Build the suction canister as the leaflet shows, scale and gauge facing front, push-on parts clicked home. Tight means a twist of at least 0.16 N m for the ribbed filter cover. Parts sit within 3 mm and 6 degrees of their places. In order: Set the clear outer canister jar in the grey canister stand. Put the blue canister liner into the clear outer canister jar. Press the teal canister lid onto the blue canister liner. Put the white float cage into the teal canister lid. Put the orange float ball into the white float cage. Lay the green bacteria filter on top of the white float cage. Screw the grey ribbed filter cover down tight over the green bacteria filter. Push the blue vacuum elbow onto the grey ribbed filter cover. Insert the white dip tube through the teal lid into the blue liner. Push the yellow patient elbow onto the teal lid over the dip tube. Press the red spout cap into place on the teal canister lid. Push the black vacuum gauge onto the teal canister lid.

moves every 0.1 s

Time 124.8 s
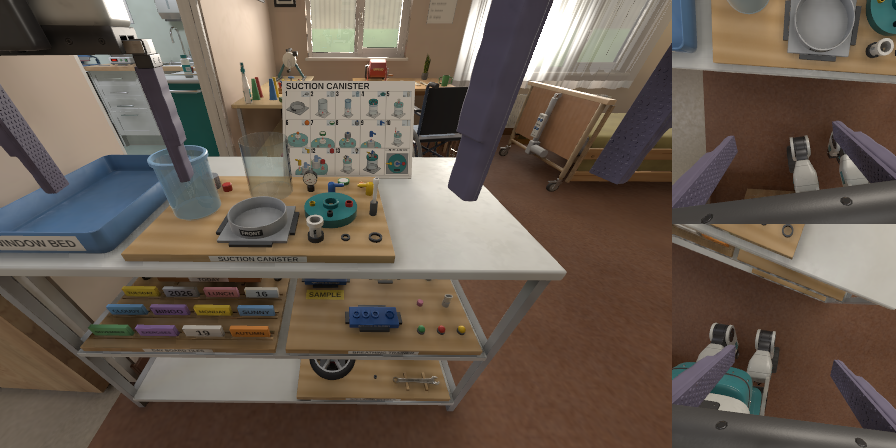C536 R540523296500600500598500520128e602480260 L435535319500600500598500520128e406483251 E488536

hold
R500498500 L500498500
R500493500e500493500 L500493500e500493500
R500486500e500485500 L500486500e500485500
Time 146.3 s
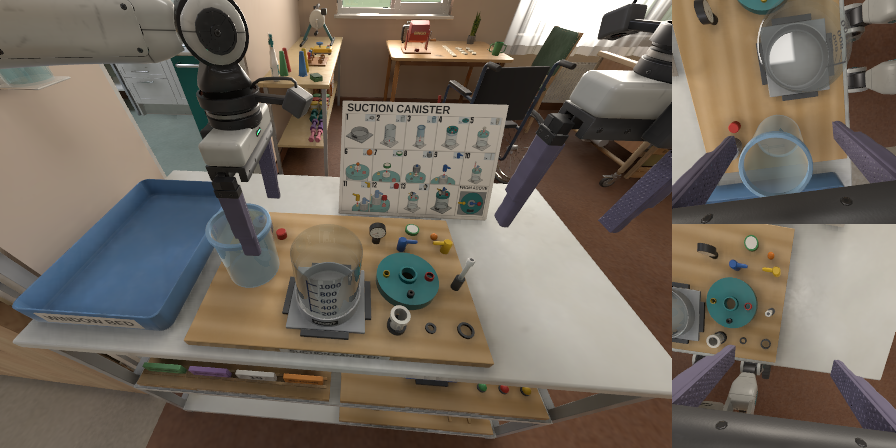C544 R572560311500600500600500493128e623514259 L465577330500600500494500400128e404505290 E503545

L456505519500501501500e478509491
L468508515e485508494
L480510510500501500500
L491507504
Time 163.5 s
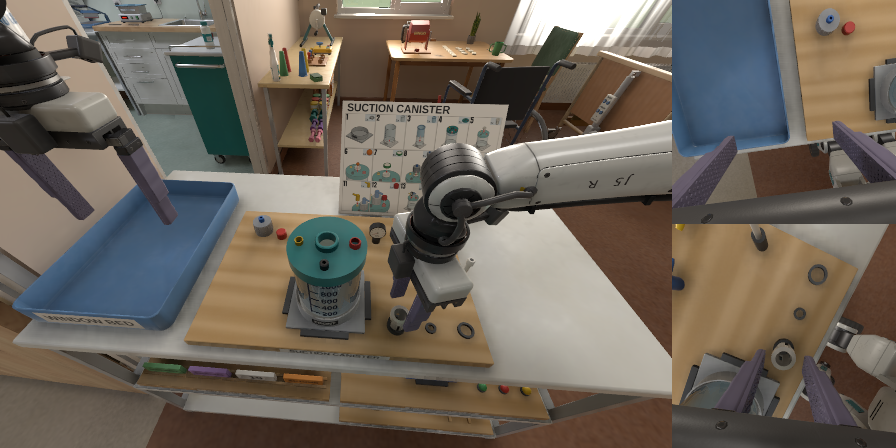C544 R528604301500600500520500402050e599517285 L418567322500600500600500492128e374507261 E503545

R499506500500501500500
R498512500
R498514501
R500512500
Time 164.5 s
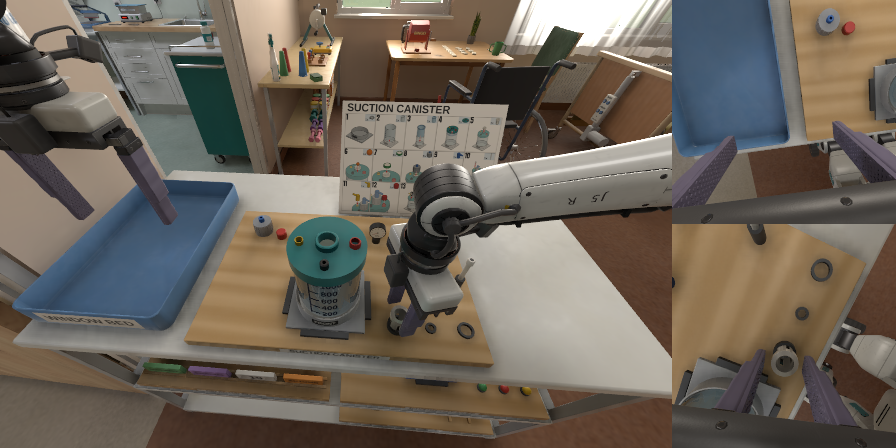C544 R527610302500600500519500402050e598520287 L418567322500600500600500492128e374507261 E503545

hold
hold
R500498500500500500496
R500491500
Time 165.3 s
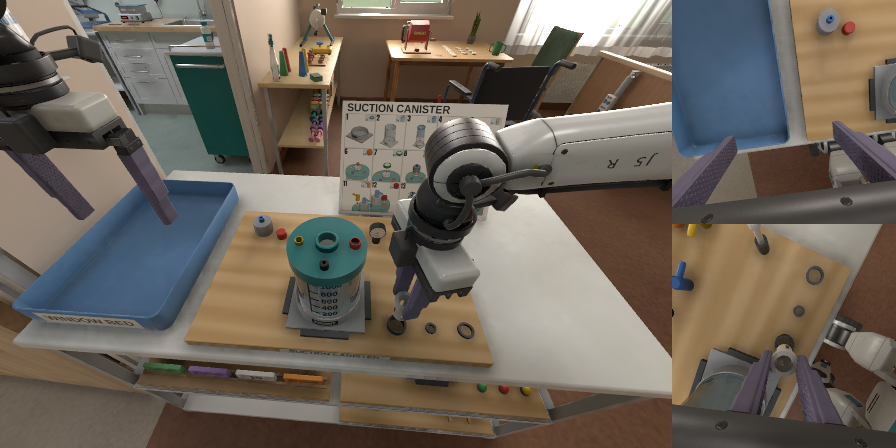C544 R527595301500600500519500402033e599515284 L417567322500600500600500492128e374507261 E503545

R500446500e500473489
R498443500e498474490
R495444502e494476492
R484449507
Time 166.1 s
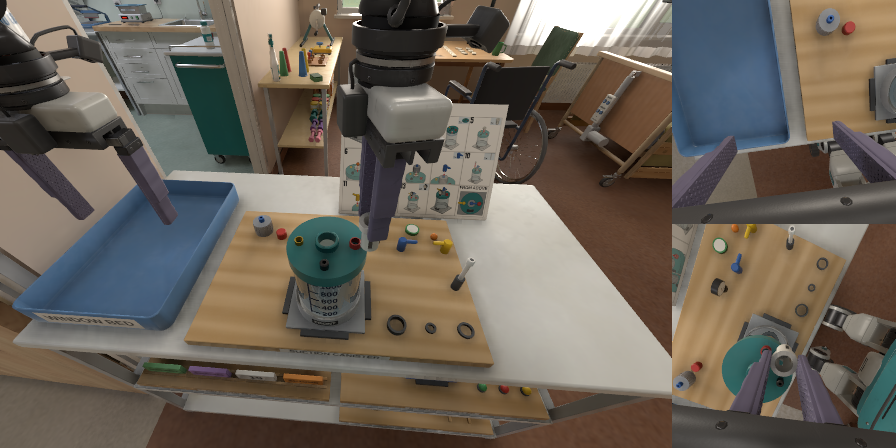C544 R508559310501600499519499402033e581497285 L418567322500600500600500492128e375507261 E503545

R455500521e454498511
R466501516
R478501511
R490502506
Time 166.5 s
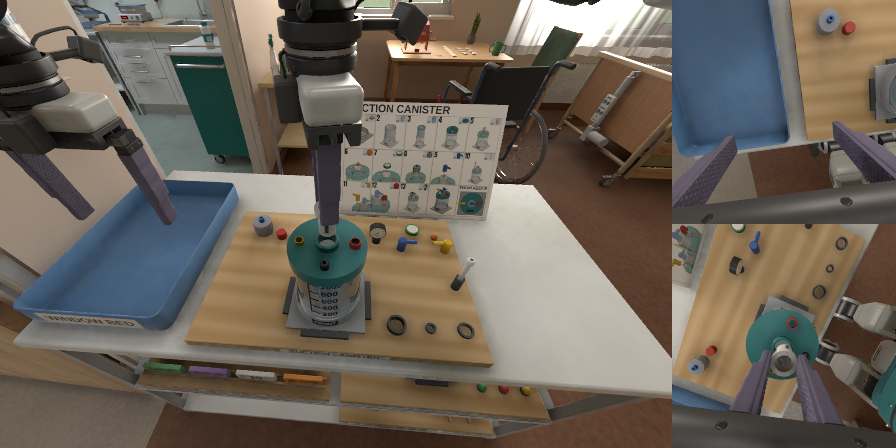C544 R495559316500600499519499402033e565497289 L418567322500600500600500492128e375507261 E503545

hold
hold
hold
R501508501
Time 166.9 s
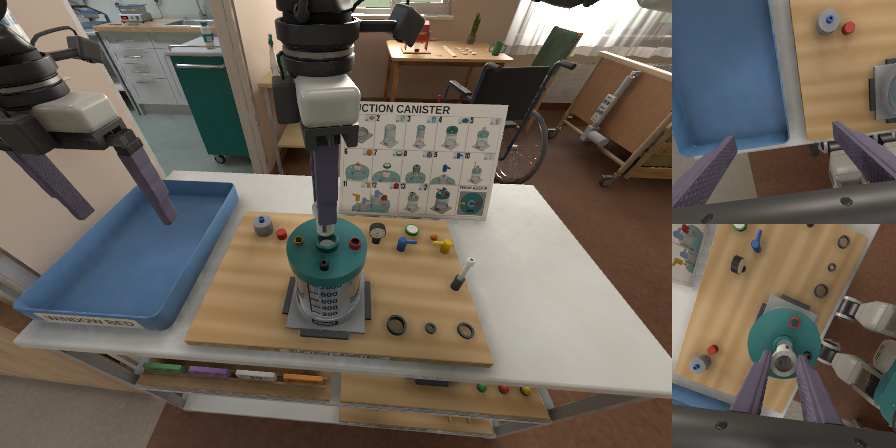C544 R495560316500600500519500402033e565497289 L418567322500600500600500492128e374507261 E503545

R501517500
R501522500
R500521500501500500500
R500518500
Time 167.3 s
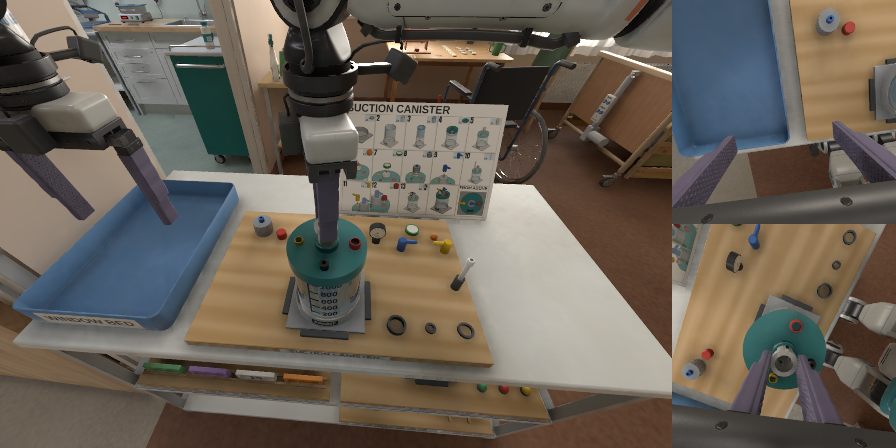C544 R495569316500600501519501402033e566501290 L417567322500600500600500492128e374507261 E503545

R500515500
R500513500
R500511501
R500507500
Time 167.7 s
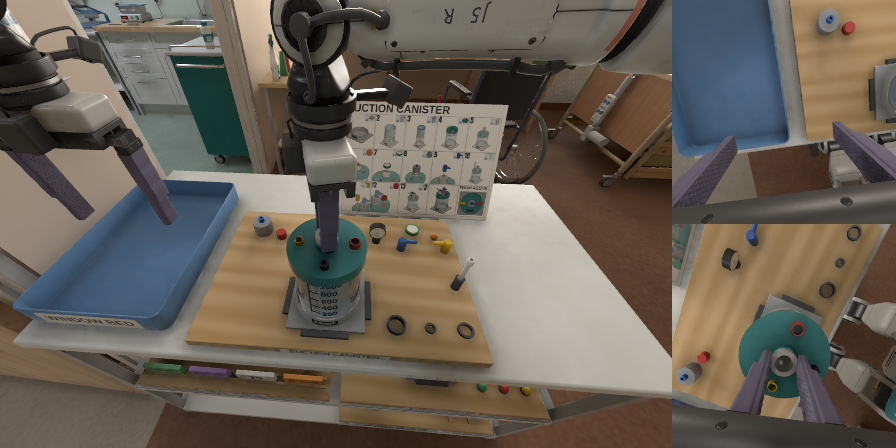C544 R495574316500600501519501402033e566503292 L417567322500600500600500492128e374507261 E503545

hold
hold
R500500500
hold
hold
hold
R500500500500500500510
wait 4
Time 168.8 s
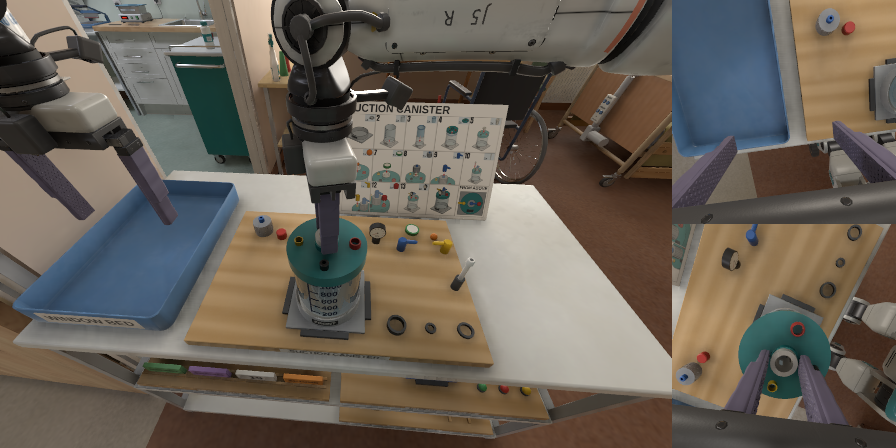C544 R495574316500600501519501402043e566503292 L418567322500600500600500492128e374507261 E503545

hold
R500496500
R501487501500499500500
R509483506500496500500
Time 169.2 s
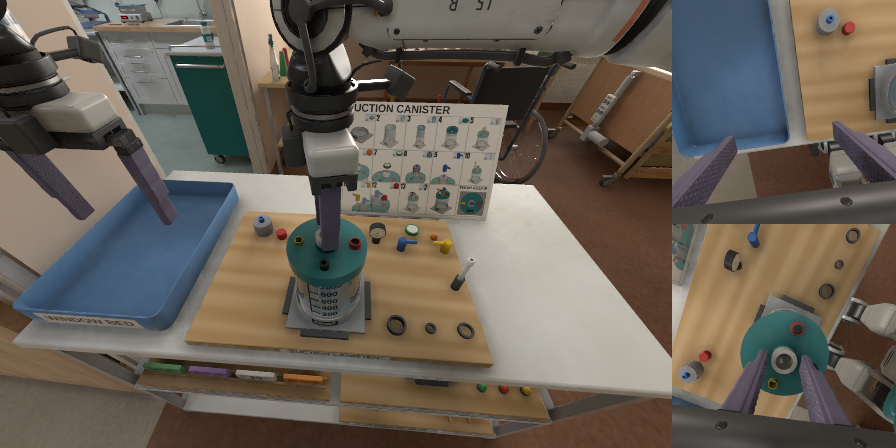C544 R496570317500600501520501402043e566502291 L418567322500600500600500492128e375507261 E503545

R526490516500492500500
R540502525500487500500
R546514529500483500500
R548521529500481500500
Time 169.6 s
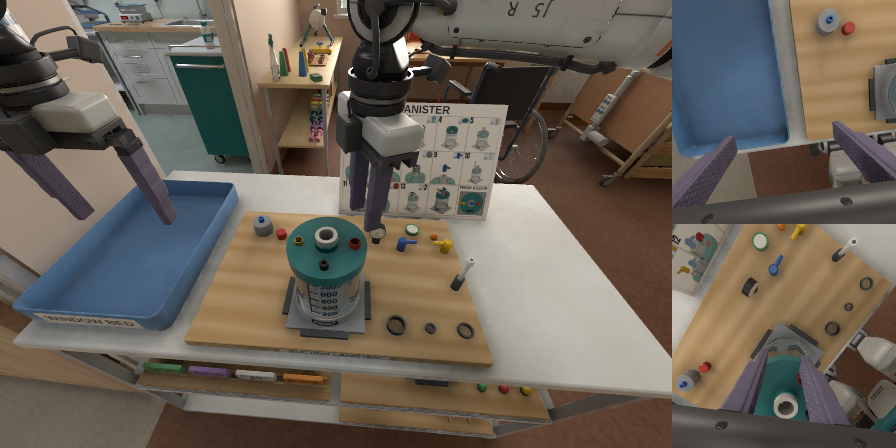C544 R513573328499600500540501408043e577506291 L417567322500600500600500492128e374507261 E503545

R547523529500480499500
R547524529500479499500
R547524529500478500500e522517497
R547524529501477500500e520515496
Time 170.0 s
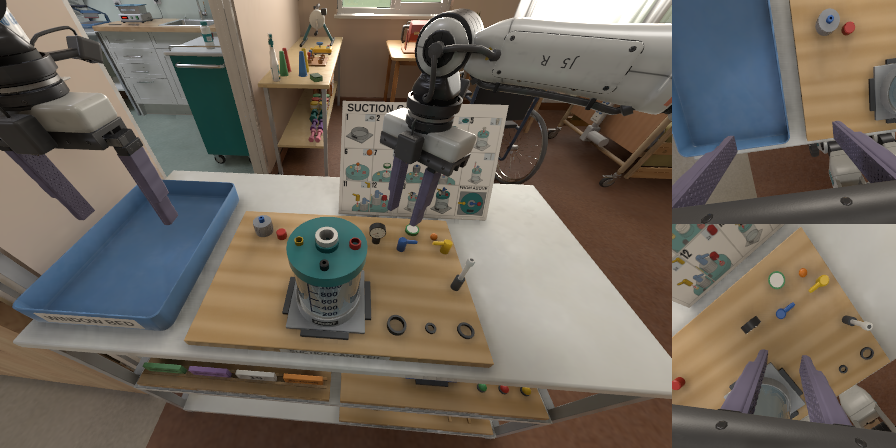C544 R534583340499600500567500426043e589515290 L418567322500600500600500492128e374507261 E503545

R547524530501477499500
R546526529501478499500
R544529527500479500500
R539534524500481500500
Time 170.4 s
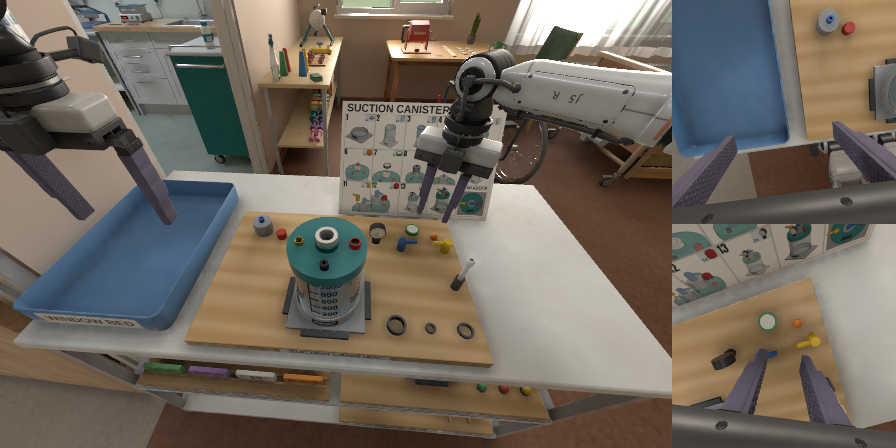C544 R553595352499600499587500451043e594523289 L417567322500600500600500492128e374507261 E503545

R529540519501483499500
R519540513501487499500
R509531507501491499500
R503520503501495500500
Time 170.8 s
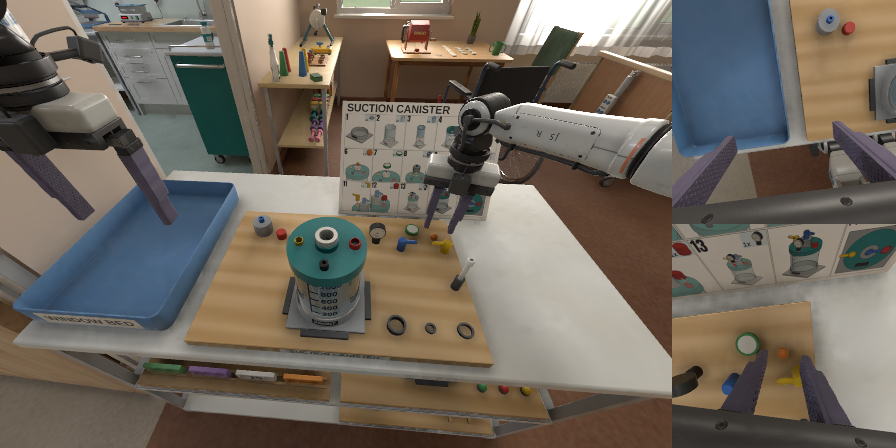C544 R561611357500600500594500467043e594532290 L417567322500600500600500492128e374507261 E503545

R500509501
hold
hold
hold
R500508499500500500497
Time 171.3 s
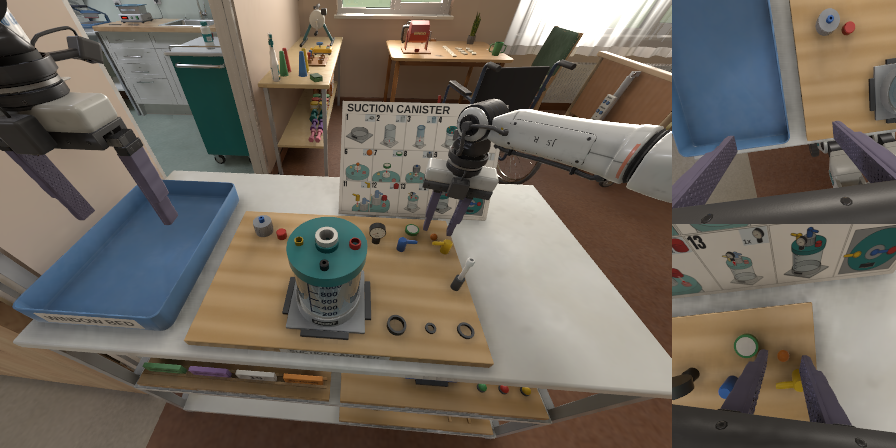C544 R561612357500600500595500468043e594533291 L418567322500600500600500492128e374507261 E503545

R499516499
R499518499
R499515500
R500509500
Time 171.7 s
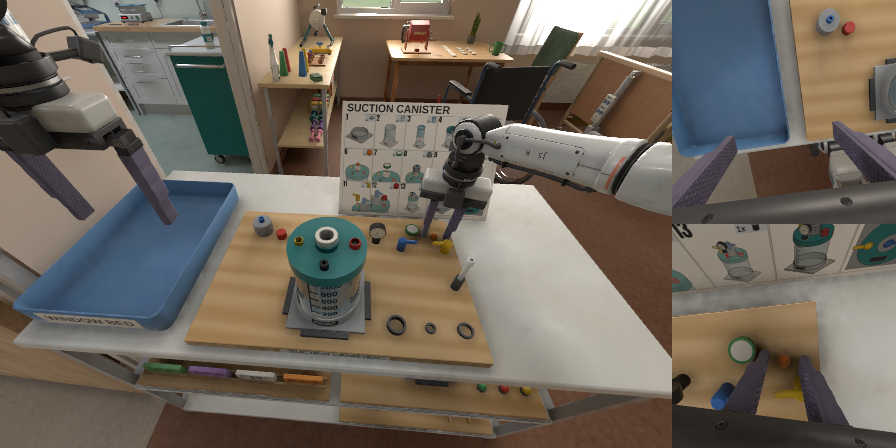C544 R560619357500600500595500468040e594537291 L418567322500600500600500492128e374507261 E503545

hold
hold
hold
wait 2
R500500500500499500475
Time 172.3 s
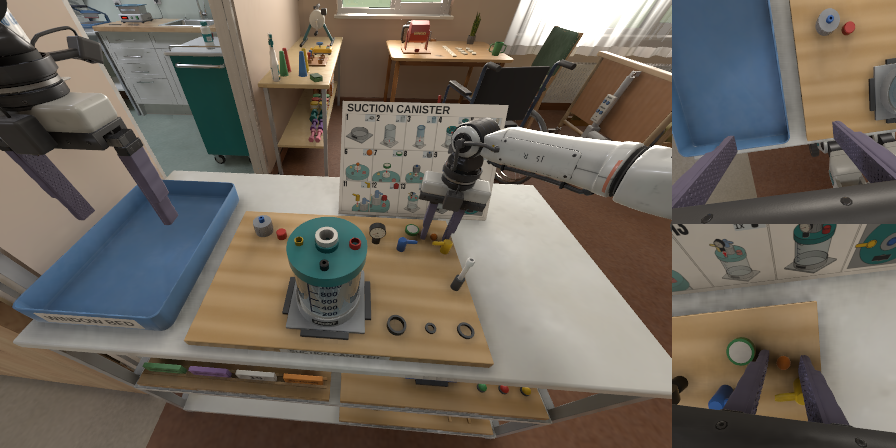C544 R560620357500600500595500468040e594537291 L418567322500600500600500492128e374507261 E503545

hold
hold
hold
hold
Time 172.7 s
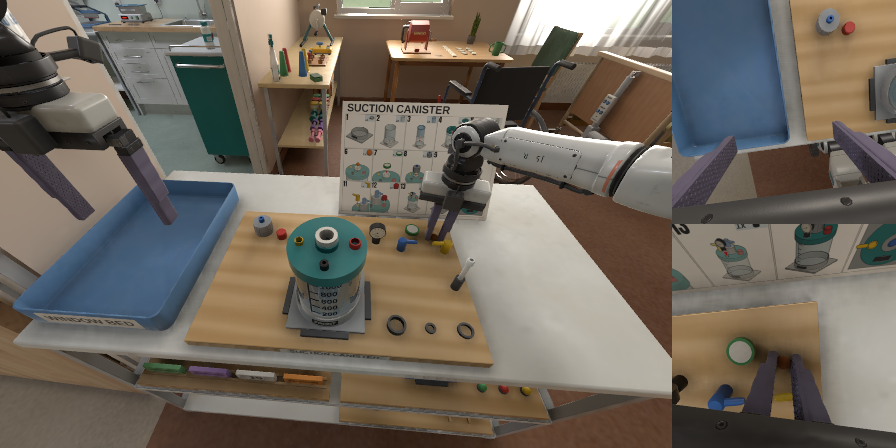C544 R560620357500600500595500469017e594537291 L418567322500600500600500492128e374507261 E503545

hold
R500494500500500500497
R499484500
R495470497
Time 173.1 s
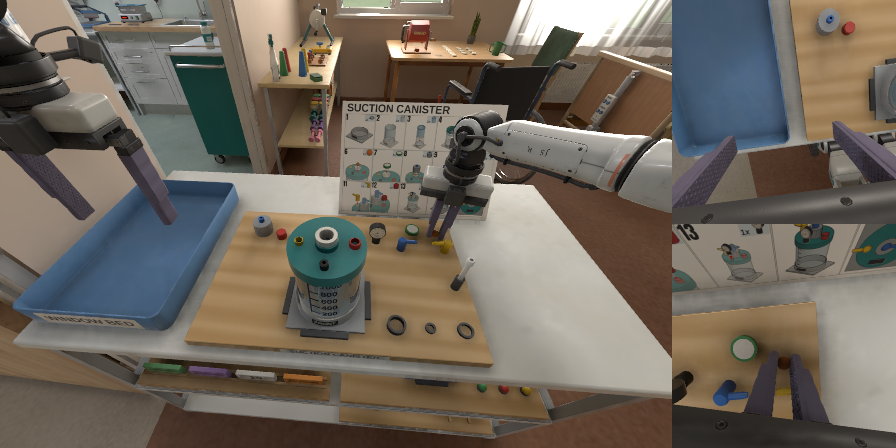C544 R560615357500600500595500469017e594536291 L417567322500600500600500492128e374507261 E503545

R488458492e502475498
R478453486
R468455480
R461461475
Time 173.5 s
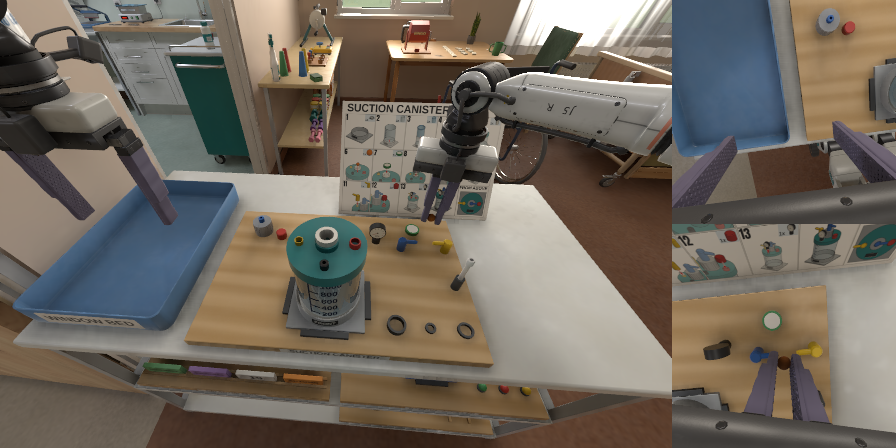C544 R549595350500600501595500469017e595525289 L417567322500600500600500492128e374507261 E503545

R456467472
R454470471
R454471471
R454470471499500500500
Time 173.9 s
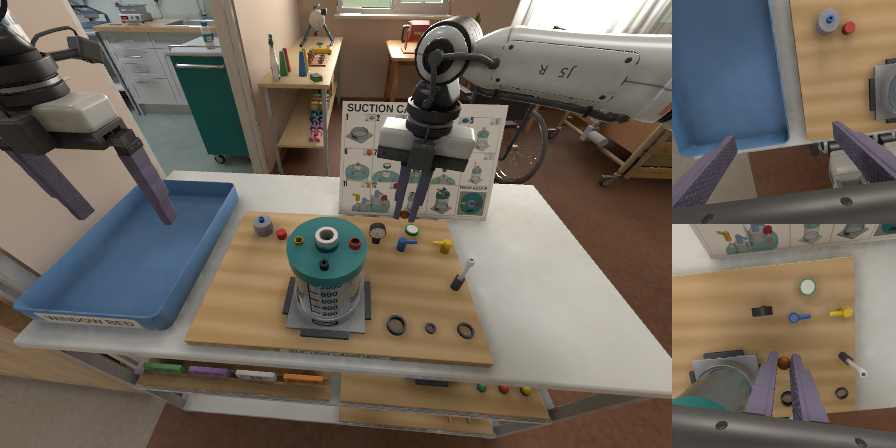C544 R529582337500600501595500469017e589517290 L417567322500600500600500492128e374507261 E503545

R454471471
R453471471e472479503
R454471471
R455474471
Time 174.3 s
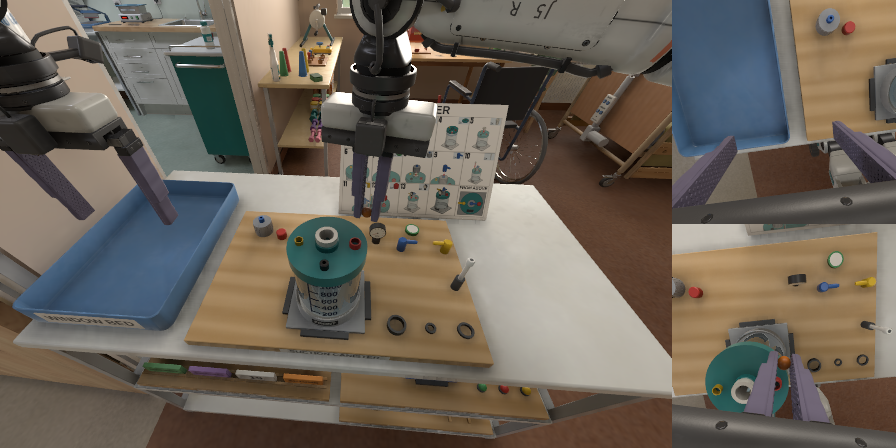C544 R509569325501600501595500468017e578508292 L418567322500600500600500492128e375507261 E503545

R456480472
R464490478
R477504486
R489509493
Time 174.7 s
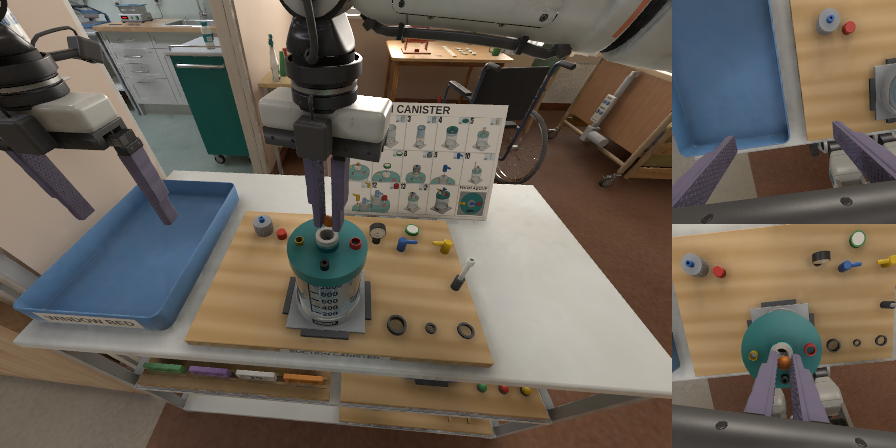C544 R496567316501600500595500468017e567504292 L418567322500600500600500492128e375507261 E503545

R497506498
hold
hold
hold
R500504501
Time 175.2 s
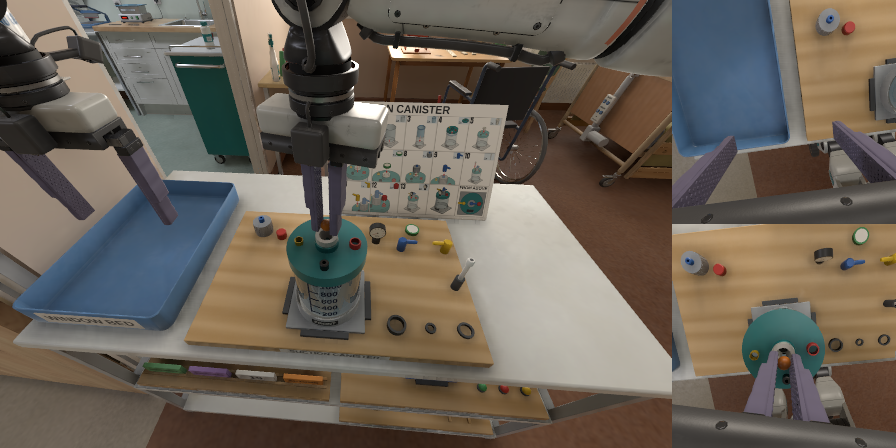C544 R495567316500600500595500468017e566505293 L418567322500600500600500492128e374507261 E503545

R499508501
R499509501
R500508501
hold
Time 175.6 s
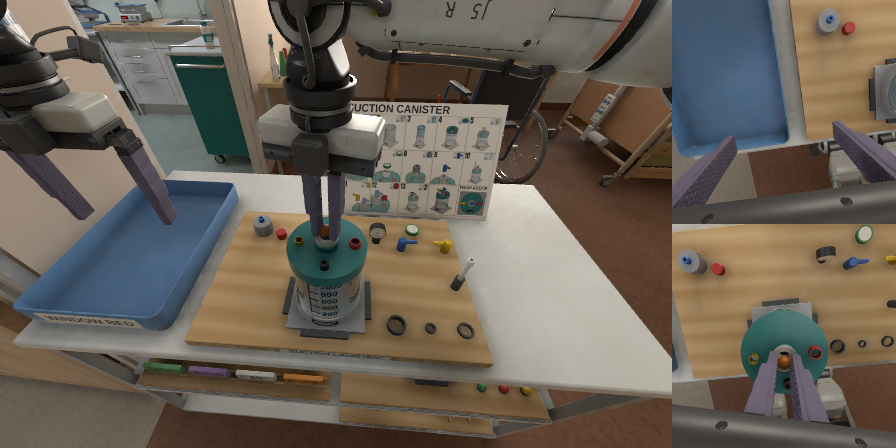C544 R495571316500600500595500469017e566507293 L418567322500600500600500492128e374507261 E503545

R500501500
hold
hold
R500500500500500500536
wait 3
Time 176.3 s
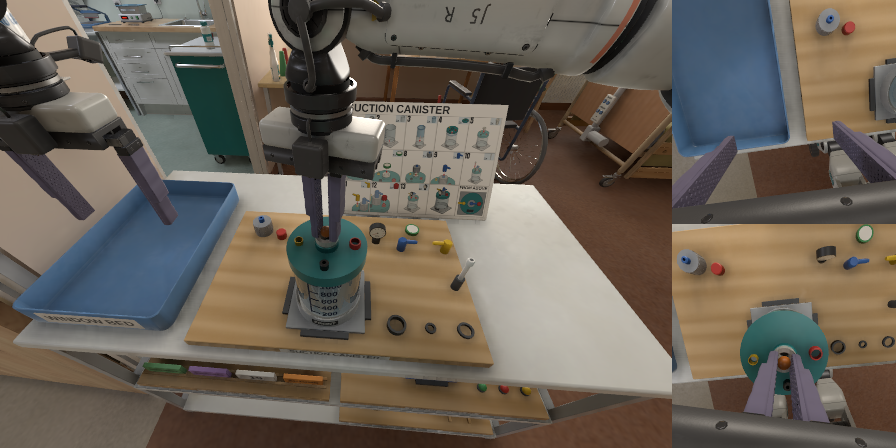C544 R495571316500600500595500469023e566507293 L417567322500600500600500492128e374507261 E503545

hold
hold
hold
hold
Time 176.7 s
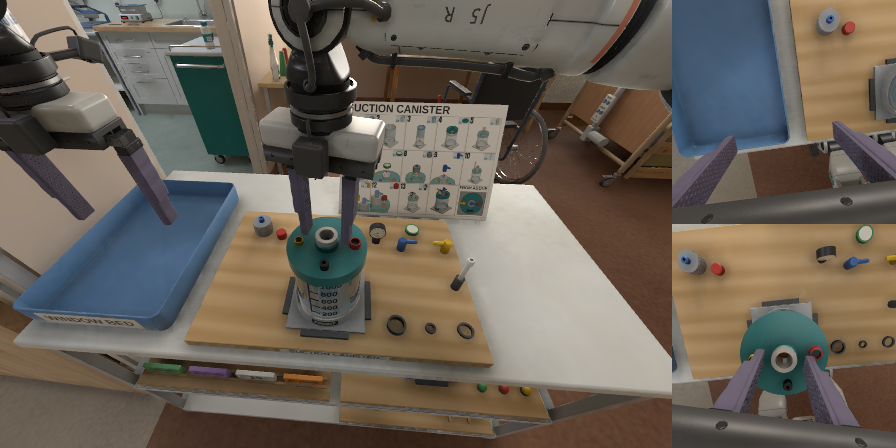C544 R495571316500600500595500469053e566507293 L418567322500600500600500492128e374507261 E503545

R500494500
R500484500
R508482507500501500500
R521488519500502500500
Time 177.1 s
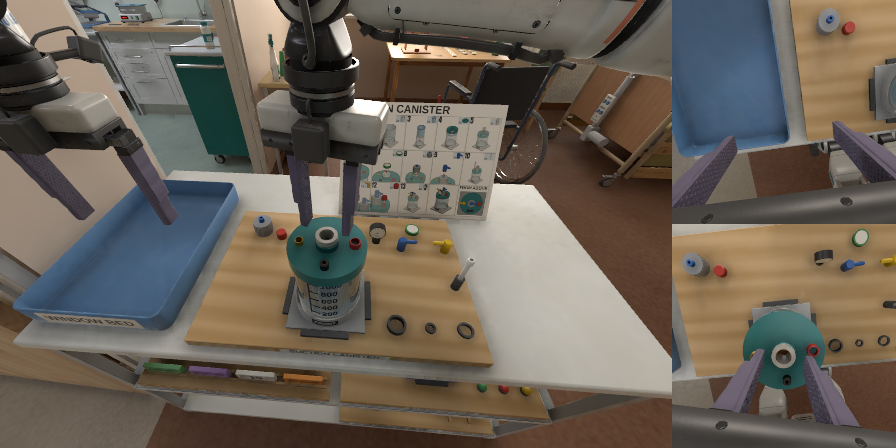C544 R496566318500600500595500468053e567505293 L418567322500600500600500492128e375507261 E503545

R533501529500504500500e520503498
R538517534500505500500e523510500
R539526535500505500500e522516502
R540529535500505500500e520518502
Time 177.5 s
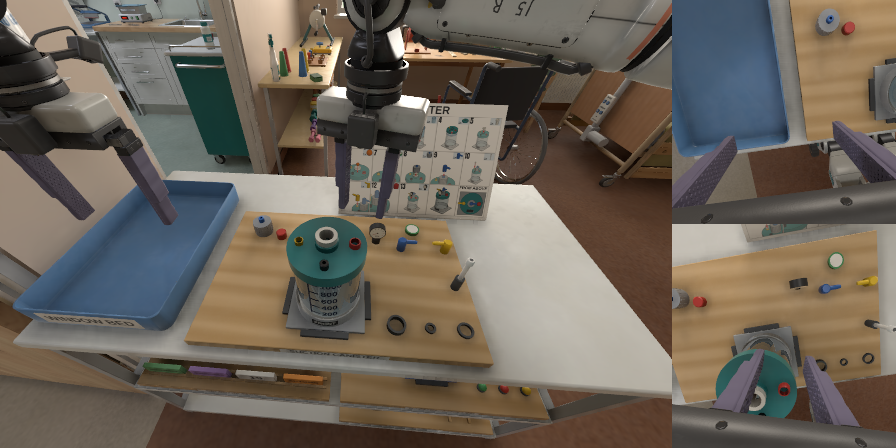C544 R511572331500600500592500462053e576509293 L418567322500600500600500492128e374507261 E503545

R540529535500505500500
R539529535501506500500
R539529534501506500500
R539529534501506500500
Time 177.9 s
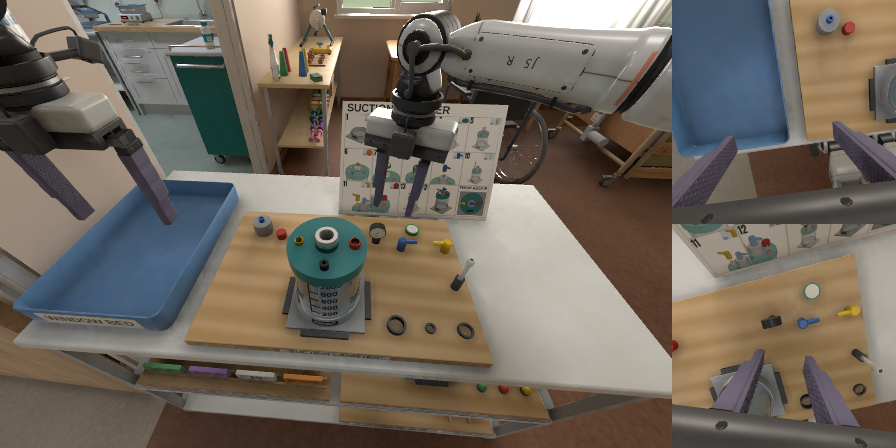C544 R529584346499600500589501454053e582518293 L417567322500600500600500492128e374507261 E503545

R538531534500505499500
R535535532500505499500
R529540527501505499500
R522544520501504500500
